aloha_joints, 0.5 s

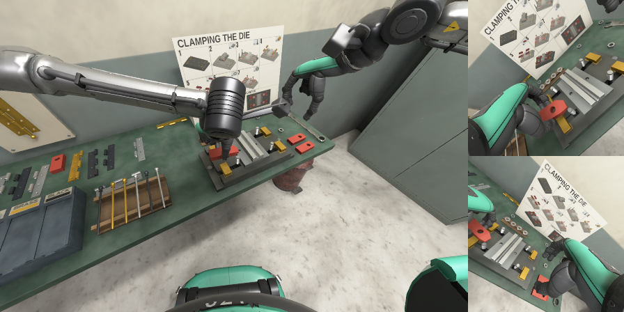R joints 126 72 -102 122 -93 65 -150, 478 -204 203, 0 -1 -100, 92 40 0, 52, tips 15 13 124, 23 80 125, 7 80 125, -10 40 66, -21 39 59. L joints 115 23 -103 120 66 -89 110, 432 -7 111, 0 0 -100, -98 -21 0, 24, tips 15 -26 124, 24 -65 125, 6 -65 125, -9 -41 57, -22 -42 52. Torso joints 230. Base. Camera 144 -9 426, 64 -7 -76, -9 -100 1
[2.011, 0.400, -1.792, 2.094, 1.147, -1.560, 1.926, 0.25, 0.015, -0.026, 0.124, 0.024, -0.065, 0.125, 0.006, -0.065, 0.125, -0.009, -0.041, 0.057, -0.022, -0.042, 0.052, 2.196, 1.250, -1.777, 2.128, -1.617, 1.139, -2.624, 0.54, 0.015, 0.013, 0.124, 0.023, 0.080, 0.125, 0.007, 0.080, 0.125, -0.010, 0.040, 0.066, -0.021, 0.039, 0.059, 0.230, 0.000, 0.000, 0.000]

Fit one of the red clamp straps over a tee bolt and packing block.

[1.983, 0.224, -1.783, 1.959, 1.209, -1.669, 2.107, 0.10, 0.018, -0.054, 0.115, 0.022, -0.051, 0.121, 0.005, -0.052, 0.120, -0.010, -0.043, 0.055, -0.021, -0.042, 0.051, 2.194, 1.251, -1.779, 2.127, -1.617, 1.136, -2.625, 0.54, 0.015, 0.013, 0.124, 0.023, 0.080, 0.125, 0.007, 0.080, 0.125, -0.010, 0.040, 0.066, -0.021, 0.039, 0.059, 0.230, 0.000, 0.000, 0.000]
